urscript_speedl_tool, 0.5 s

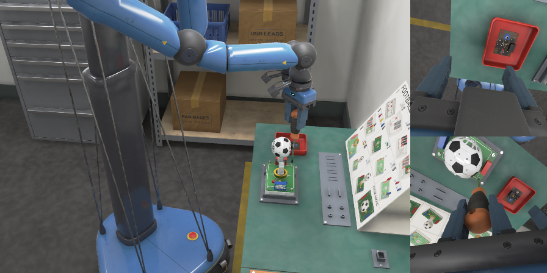R 253 835 1184, 0 100 0, -55 0 84, 33. L 268 929 1392, 0 100 0, -15 0 -99, 84. Base. Camera 1045, -2 60 80, 100 3 0

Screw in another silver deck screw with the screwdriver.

speedl(in_tool([-0.002, -0.003, -0.001, 0.00, -0.01, -2.25]), a=5) # right
rq_move(255) # right
speedl(in_tool([0.000, 0.000, 0.000, 0.00, 0.00, 0.00]), a=5) # left
rq_move(27) # left
set_base([0.000, 0.000, 0.000])
